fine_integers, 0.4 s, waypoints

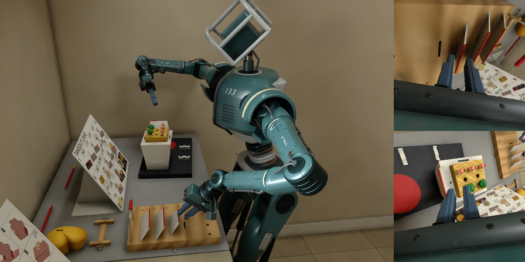R 309 -432 289, -13 61 -78, 24 78 57, 14. L 343 207 91, 52 -41 -75, 77 -13 62, 18. Base. Camera 590 1243 836, -26 -89 -38, -96 29 -2
30899,-43221,28926,-2725,-27722,-9300,1392,34335,20656,9125,19423,14571,2420,1837,0,0,0

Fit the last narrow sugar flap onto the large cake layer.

30891,-43224,28926,-2723,-27723,-9298,1392,36592,18626,6298,19571,14469,2351,1837,-6,-3,2
